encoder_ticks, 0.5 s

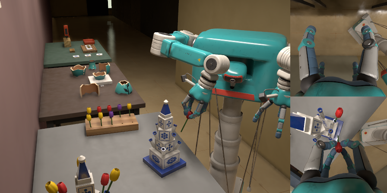R joints 99 24 -81 73 88 -103 -56, 506 -84 210, 9 -35 -93, -54 77 -35, 17, tips 0 -15 123, 15 0 123, 0 16 123, -15 0 123. L joints 90 52 -70 84 -82 96 -39, 521 218 248, 0 0 -100, 0 -100 0, 126, tips 0 73 123, 73 0 123, 0 -73 123, -73 0 123. Torso joints 458. Base. Camera 1396 175 679, -82 -41 -40, -45 89 0
3177,2318,1126,2884,3055,877,1414,17,0,-15,123,15,0,123,0,16,123,-15,0,123,3076,2639,1254,2999,1119,3145,1606,126,0,73,123,73,0,123,0,-73,123,-73,0,123,458,0,0,2048

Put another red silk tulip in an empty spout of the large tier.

3194,2179,1099,2617,3017,887,1301,3,0,-13,122,11,0,121,0,12,121,-11,0,121,3076,2640,1254,2999,1120,3145,1606,126,0,73,123,73,0,123,0,-73,123,-73,0,123,458,0,0,2048
